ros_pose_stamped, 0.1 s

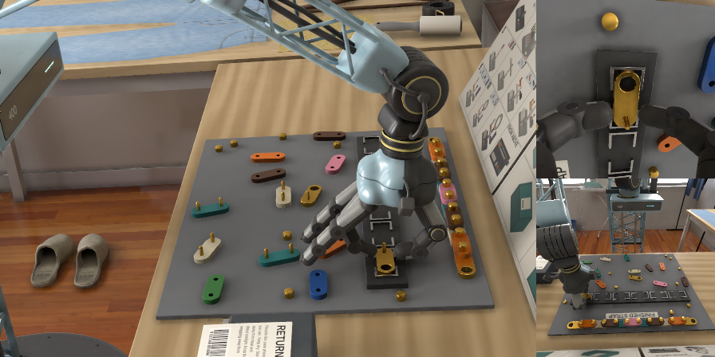R 756 -205 790, -15 0 -99, -99 -2 15, 25, tips 0 -25 158, 30 116 164, 0 23 161, -30 116 164. Camera 714 -1305 1512, -10 88 -47, 99 6 -9
pose: {position: {x: 0.7560, y: -0.2049, z: 0.7897}, orientation: {x: 0.712, y: -0.698, z: -0.053, w: 0.050}}
gripper: {position: 0.0246}
thumb: {thumb_x: 0.0000, thumb_y: -0.0250, thumb_z: 0.1576}
index: {index_x: 0.0303, index_y: 0.1156, index_z: 0.1644}
middle: {middle_x: 0.0000, middle_y: 0.0229, middle_z: 0.1607}
ring: {ring_x: -0.0303, ring_y: 0.1156, ring_z: 0.1644}

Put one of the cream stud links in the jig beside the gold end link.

pose: {position: {x: 0.7541, y: -0.2048, z: 0.8055}, orientation: {x: 0.712, y: -0.698, z: -0.053, w: 0.050}}
gripper: {position: 0.0256}
thumb: {thumb_x: 0.0000, thumb_y: -0.0251, thumb_z: 0.1575}
index: {index_x: 0.0303, index_y: 0.1236, index_z: 0.1574}
middle: {middle_x: 0.0000, middle_y: 0.0232, middle_z: 0.1606}
ring: {ring_x: -0.0303, ring_y: 0.1236, ring_z: 0.1574}
